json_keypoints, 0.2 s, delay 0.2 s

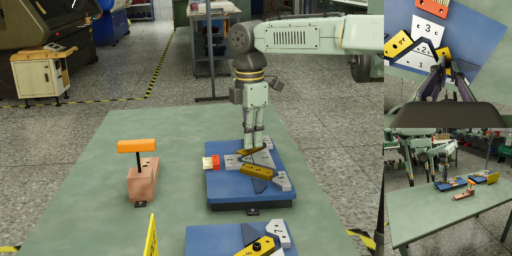R 551 104 68, 0 1 -100, 36 -93 0, 10. Base. Camera 632 1030 446, 6 -94 -34, -100 -4 -7
{"arm": {"points": [551.2, 103.7, 187.6, 546.0, 118.3, 67.7, 556.7, 90.4, 67.5]}, "base": [0.0, 0.0, 0.000]}

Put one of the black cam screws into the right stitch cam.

{"arm": {"points": [551.2, 103.7, 186.6, 543.2, 122.8, 66.7, 557.6, 85.3, 66.5]}, "base": [0.1, 0.0, 0.000]}
